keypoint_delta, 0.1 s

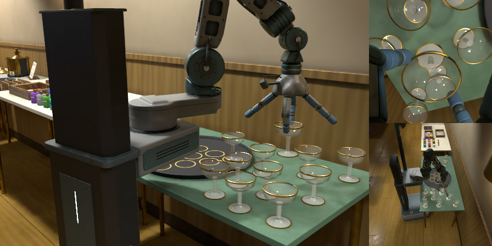R 322 322 1175, 1 100 0, 39 0 92, 82, tips 0 -48 157, 130 0 132, 0 53 158, -130 0 132. Base. Camera 1227, 0 26 97, 100 2 0

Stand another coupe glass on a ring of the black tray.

R478479533505500513494500486t500506499i500500500m500491499r500500500 B500500500
